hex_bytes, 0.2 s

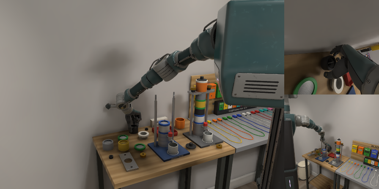R -56 560 1179, 17 98 -7, 31 1 95, 71, tips 15 4 124, 24 90 125, 6 90 125, -10 40 66, -22 39 59. Base. Camera 595, 0 29 96, 100 1 0

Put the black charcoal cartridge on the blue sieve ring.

8047FE7FF8008008005DA8008428008007B18008017BB800800800800800800800800800800
